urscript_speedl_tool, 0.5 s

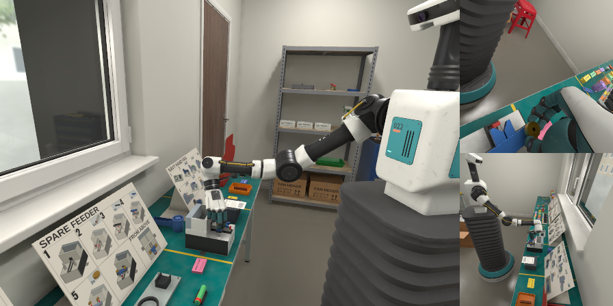R -20 549 891, 0 100 1, 32 1 -95, 16, tips 14 32 124, 24 63 125, 5 61 125, -9 40 60, -21 40 54. Base. Camera 1424, 1 27 96, 100 -4 0

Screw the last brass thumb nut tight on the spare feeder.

speedl(in_tool([0.002, 0.002, -0.001, 0.00, 0.00, 1.75]), a=5)
rq_move(252)
set_thumb([0.000, 0.000, 0.000])
set_index([0.000, 0.000, 0.000])
set_middle([0.000, 0.000, 0.000])
set_ring([-0.002, 0.002, -0.002])
set_little([-0.001, 0.003, -0.004])
set_base([0.000, 0.000, 0.000])
